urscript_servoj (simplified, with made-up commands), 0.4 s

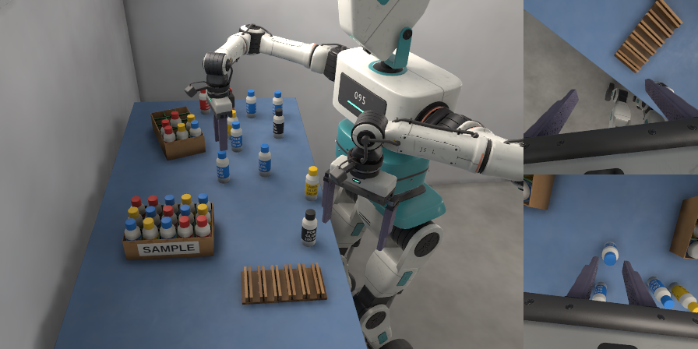R joints 100 53 -90 103 -83 97 57, 456 -261 151, 0 -1 -100, -12 -99 1, 46. L joints 144 64 -126 119 115 -92 74, 361 300 213, 0 0 -100, 42 -91 0, 128. Torso joints 365. Base. Camera 872 880 919, -35 -72 -60, -90 44 0
right: servoj([1.7424, 0.9213, -1.5721, 1.7908, -1.4433, 1.6861, 0.9951])
right: rq_move(164)
left: servoj([2.5082, 1.1165, -2.2011, 2.0815, 2.0106, -1.6024, 1.2838])
left: rq_move(0)
set_torso([0.365])
set_base([0.000, 0.000, 0.0000])

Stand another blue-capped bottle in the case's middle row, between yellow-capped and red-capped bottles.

right: servoj([1.7244, 0.9266, -1.5765, 1.7978, -1.4556, 1.6661, 0.9953])
set_base([0.000, 0.000, 0.0002])
